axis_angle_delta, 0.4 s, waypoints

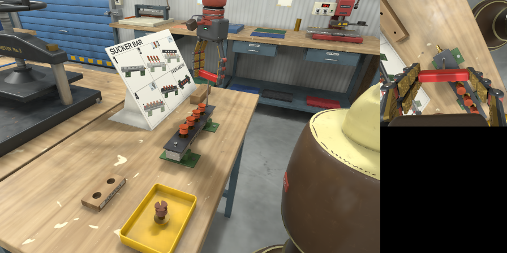R 481 -196 180, 1 -1 -100, -80 59 -1, 88. Camera 368 554 445, 19 -83 -53, -97 -24 2

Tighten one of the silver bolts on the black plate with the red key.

position: 0.0 -0.1 -0.6; rotation: 0.07 0.11 0.99 0.3; gripper: 7.6
